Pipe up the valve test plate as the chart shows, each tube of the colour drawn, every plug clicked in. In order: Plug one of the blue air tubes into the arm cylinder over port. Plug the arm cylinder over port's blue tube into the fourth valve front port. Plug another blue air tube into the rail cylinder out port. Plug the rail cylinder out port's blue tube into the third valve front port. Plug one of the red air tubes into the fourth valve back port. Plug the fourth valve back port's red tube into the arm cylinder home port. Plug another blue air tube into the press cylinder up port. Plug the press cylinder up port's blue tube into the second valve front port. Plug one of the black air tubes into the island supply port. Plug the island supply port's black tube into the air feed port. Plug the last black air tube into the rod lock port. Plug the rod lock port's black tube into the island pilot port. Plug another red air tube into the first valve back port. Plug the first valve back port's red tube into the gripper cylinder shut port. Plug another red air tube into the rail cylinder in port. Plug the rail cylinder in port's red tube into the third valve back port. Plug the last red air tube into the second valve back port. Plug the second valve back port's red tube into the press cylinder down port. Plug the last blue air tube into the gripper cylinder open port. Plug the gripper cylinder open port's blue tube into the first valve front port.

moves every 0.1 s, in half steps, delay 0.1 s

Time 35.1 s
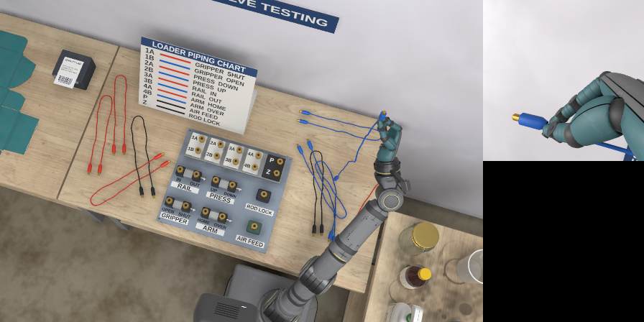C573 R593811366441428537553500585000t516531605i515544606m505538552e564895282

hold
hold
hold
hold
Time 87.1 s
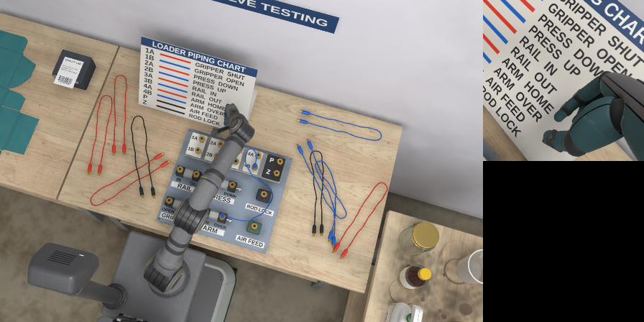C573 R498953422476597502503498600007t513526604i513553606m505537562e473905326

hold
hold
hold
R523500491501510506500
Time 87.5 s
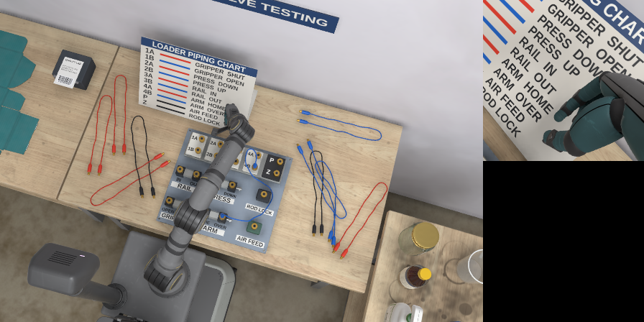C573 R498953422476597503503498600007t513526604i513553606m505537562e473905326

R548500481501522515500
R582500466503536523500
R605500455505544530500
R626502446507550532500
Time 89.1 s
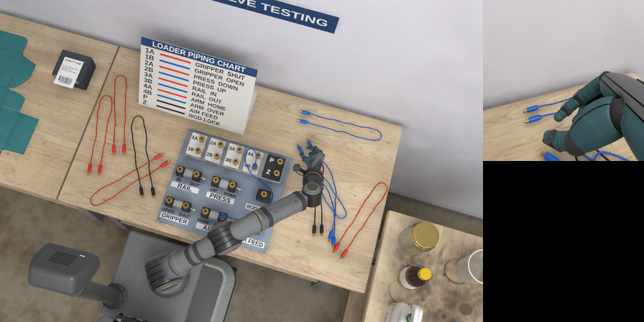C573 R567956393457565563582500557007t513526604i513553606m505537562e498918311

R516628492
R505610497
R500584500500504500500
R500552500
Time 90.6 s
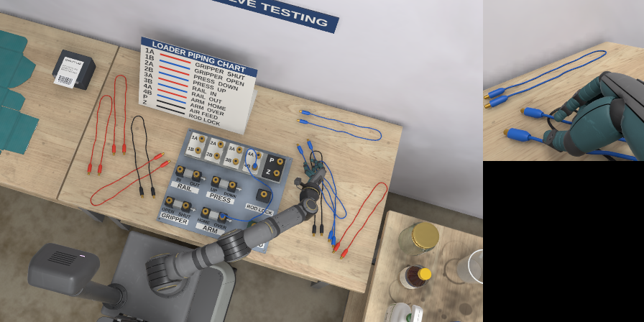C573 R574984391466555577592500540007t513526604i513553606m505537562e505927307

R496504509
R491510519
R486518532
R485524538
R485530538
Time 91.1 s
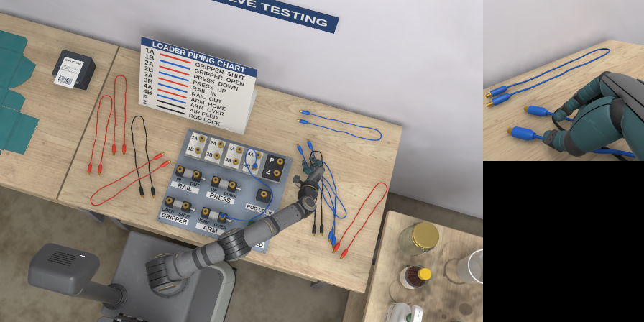C573 R573985394466555577592500540007t513526604i513553606m505537562e505927308

R486532534
R490530526
R491522519
R496514509
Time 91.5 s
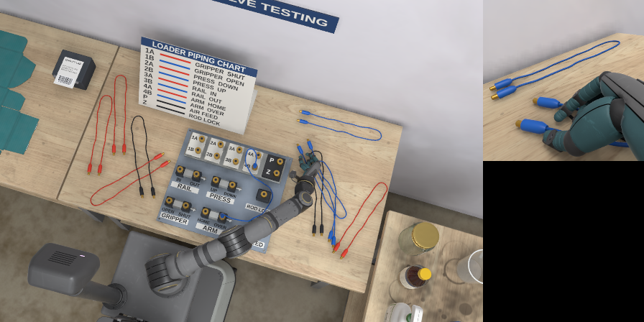C573 R571990399466555577592500540007t513526604i513553606m505537562e506931311

R497506503502500500500
hold
Rt499502500i500496500
Rt499505500i500494500
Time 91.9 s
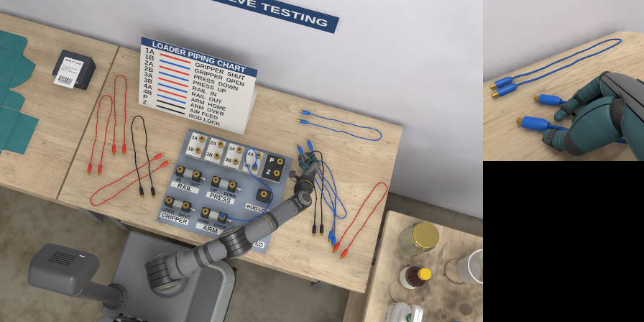C573 R570991399466554577592500540006t514526604i513553606m505537562e506932311

Ri500494500
Rt499505500i501493500
Rt499505500i501493499
Rt499505500i501492499
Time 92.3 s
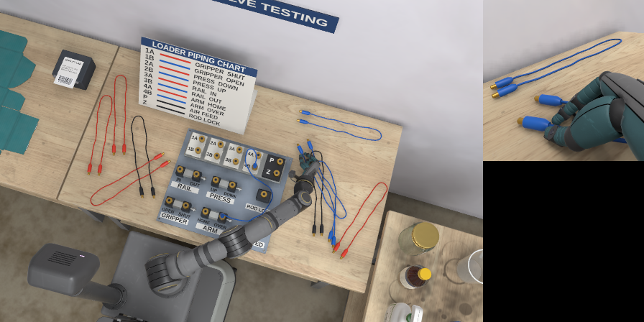C573 R570991399466554577592500540000t514531605i514547606m505537562e506932311

Rt499505500i501493498
Rt499507500i501493498
Rt499505498i501495498
Rt499509496i501489496m500500499
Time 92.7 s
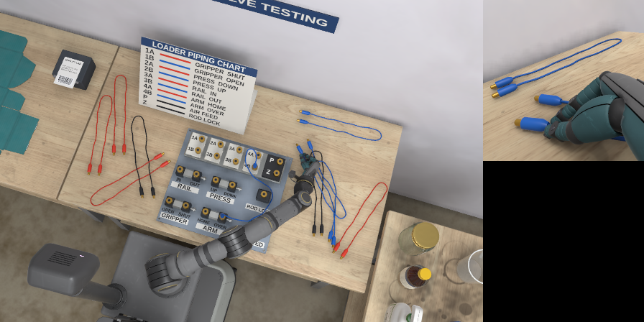C573 R570991399466554577592500540000t514532606i514545606m505537562e506932311

Rt499513494i502485494m500500497
hold
Rm500500497
R500502500m500500497
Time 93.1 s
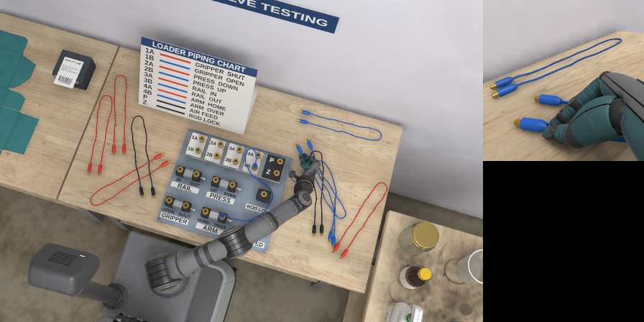C573 R570991399466554577592500540000t515530606i514542605m505537559e506932311

Rt499516495
Rm500500497
hold
Rm500500498
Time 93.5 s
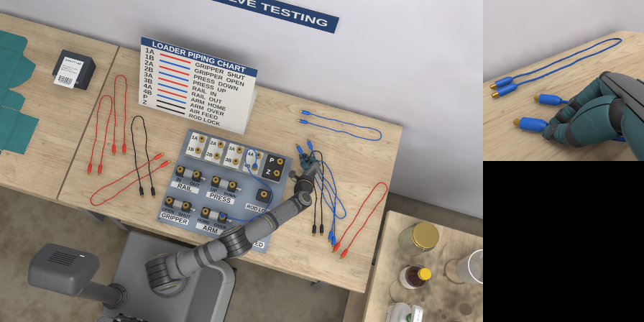C573 R570991399466554577592500540000t515530606i515543605m505537556e506932311

Rm500500498
R500488502m500500498
R500466502m500501498
R500434502
R500404500t499512496i501491496
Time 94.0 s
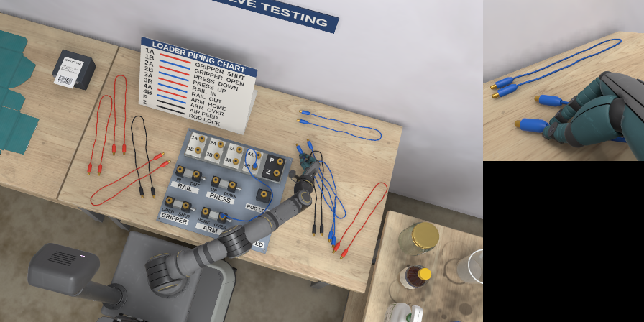C573 R570990400466554577592500540000t515530606i515543605m505537553e506931311

R500380500504500501500t498510498i500493498m500500501
R500364500507500504500m500499502
R498356500515502508500m500499503
R500352498520502509500t499508497
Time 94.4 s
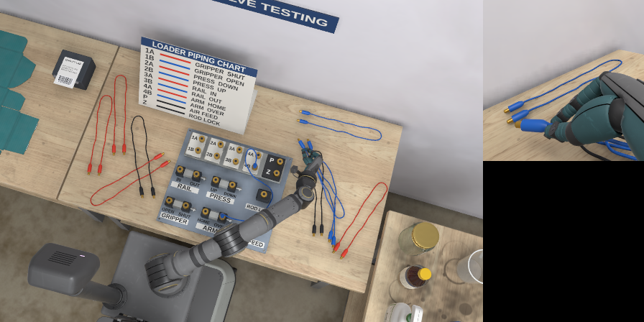C573 R570973400466553578592500540000t514532606i514545606m505538554e502923311

R500352498528504511500m500500502
R500352498536504515500
R500354500541506516500
R498356500545506519500
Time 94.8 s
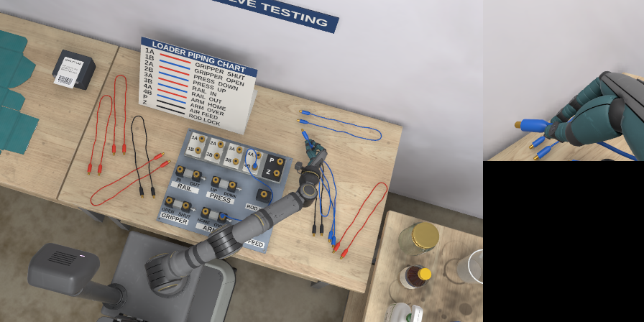C573 R570952399465542584592500539000t514532606i514545606m505537556e498916308

R498356500545506517500
R498354500547506517500t499510497i502490497
R500354500547506517500t499509497i501491497
R500354500547506517500t499510497i502490497
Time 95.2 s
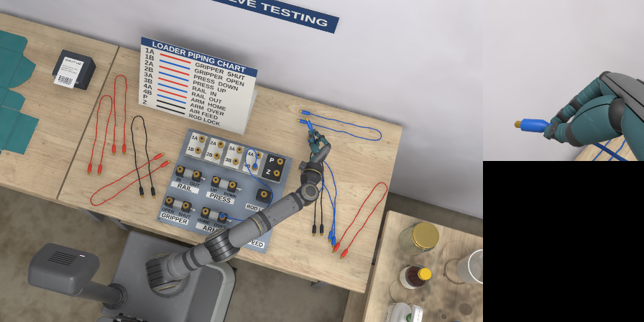C573 R570925400465514593594500535000t514531606i514544606m505537556e496912305

R499356496547506517500t499512496i502490496m500500499
R497358487546508515500t499513496i502489496m500500498
R496360474546508515500t499514496i502487495
R495362460544508513500t499514495m500500498
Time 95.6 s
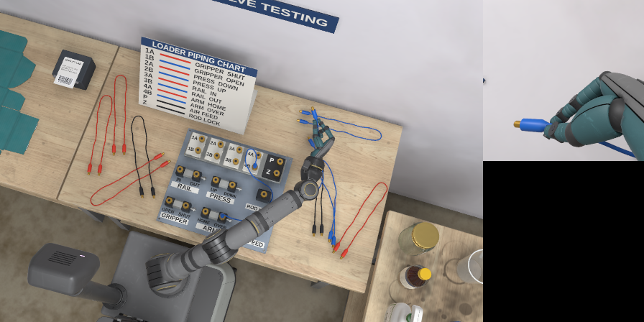C573 R570901399468487594595500532000t514532606i514544606m505537556e494910304

R495368443544506513500i502486494m500501498
R494376429540506512500
R491382418538504511500
R491388409536504511500t499511497i502489496
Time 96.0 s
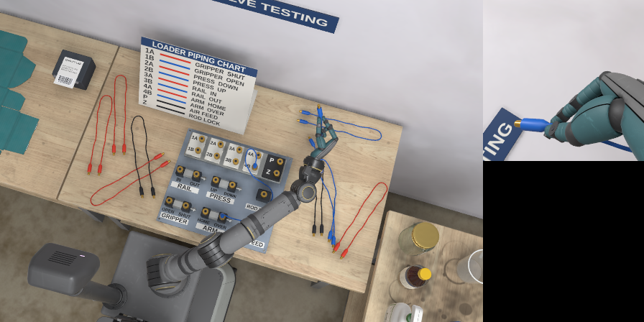C573 R570881393473465590596500529000t514532605i514545606m505538553e491906300

R490390405535504508500t499508498i501491497m500499501
R491394401533504508500m500499502
R489396399531504507500m500499503
R490400395529504507500i502490497
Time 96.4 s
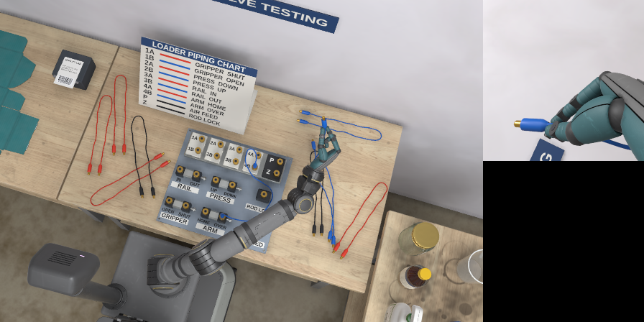C573 R568860376478445580597500526000t514532606i514545606m505537554e485900295

R491400393527504507500t499510497i502489496
R490398395523504506500i502488496
R493394410518502504500t499512496i502488496m500500499
R495390435512502503500t499513496i502486495m500500498
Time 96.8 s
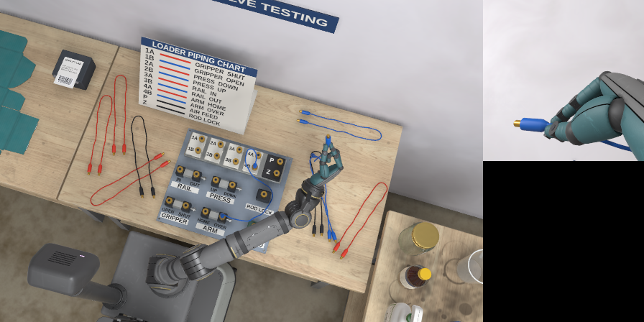C573 R567844358482432571597500524000t514532606i514545606m505537556e479896291

R497396462t500514495
R500412482m500501498
R500438492i503486495
R500464498
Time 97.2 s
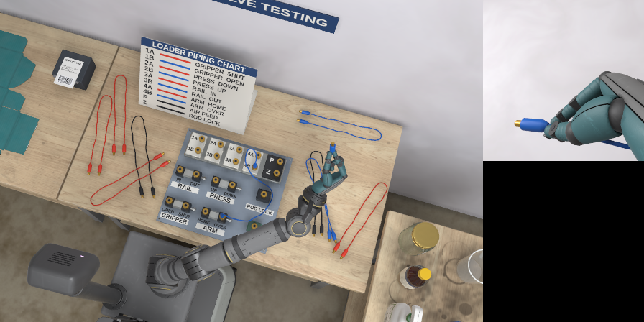C573 R566827349484429568597500523000t514532606i514544606m505537554e481898291

Rm500500499
hold
Rt498514495
hold
